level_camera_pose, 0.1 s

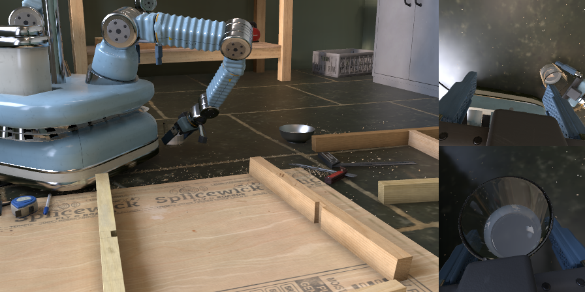R -174 490 1838, -60 64 48, 63 1 78, 94. L -286 218 1995, 0 100 0, 89 0 -46, 94. Camera 523, 0 28 96, 100 1 0
R456623710440564548563501578094 L428554749500600500589500454094

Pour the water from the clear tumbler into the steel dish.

R457623710440565548563501578094
